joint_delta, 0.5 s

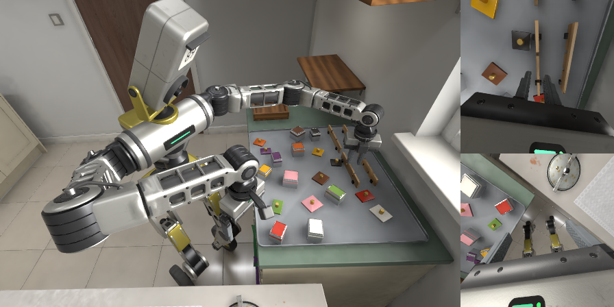R joints 118 22 -105 100 -65 82 -107, 401 -45 208, 0 0 -100, 0 -100 0, 110. L joints 79 58 -77 60 83 -90 118, 508 483 79, 0 0 -100, 89 46 0, 25. Torso joints 413. Base. Camera 636 -287 753, -54 50 -67, 73 68 -8

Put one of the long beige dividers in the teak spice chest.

R499500499501499499500500 L490486478472508530638500 T501 B500500500
